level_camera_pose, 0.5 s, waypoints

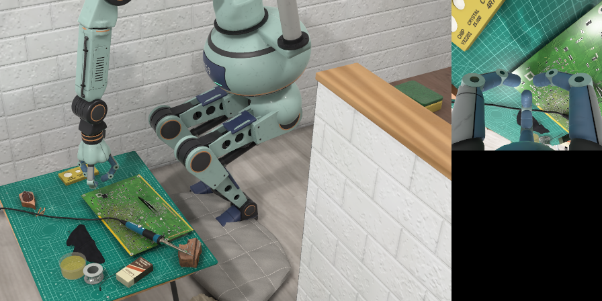R -361 1212 1653, -1 100 0, 81 0 -59, 22, tips 0 -19 132, 17 9 133, -17 9 133. Base. Camera 1526, 1 55 83, 100 -1 0
R410803663499600500581500441022t500500500i500500500m500500500 B500500500

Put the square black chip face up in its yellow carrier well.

R415805658499600500552500415022i500501500
